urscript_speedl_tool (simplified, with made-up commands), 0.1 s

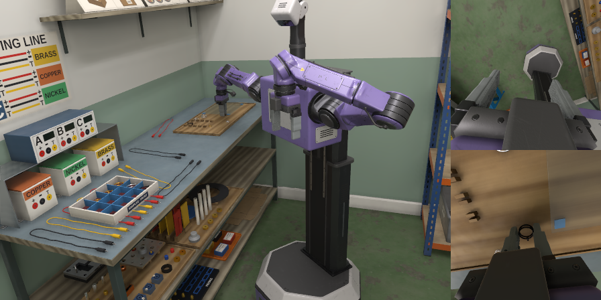R -67 674 2306, 0 100 0, 40 0 92, 28. L 161 412 1156, 0 100 0, -47 0 88, 94. Base. Camera 714, -3 37 93, 100 8 0

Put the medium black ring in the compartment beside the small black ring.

right: speedl(in_tool([-0.011, -0.055, -0.111, 0.00, 0.00, 0.00]), a=5)
right: rq_move(252)
left: speedl(in_tool([0.000, 0.000, 0.000, 0.00, 0.00, 0.00]), a=5)
left: rq_move(0)
set_base([0.000, 0.000, 0.00])
